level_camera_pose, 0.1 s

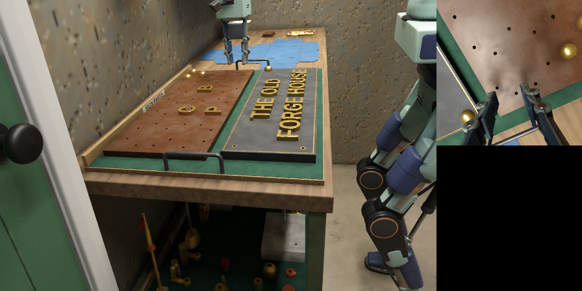R 36 272 1141, 1 100 -1, -90 1 44, 39. Base. Camera 1202, -4 46 89, 100 9 0
R509568535501600499410501544039 B500500500

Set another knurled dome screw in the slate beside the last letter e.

R501568536501600499400501504039
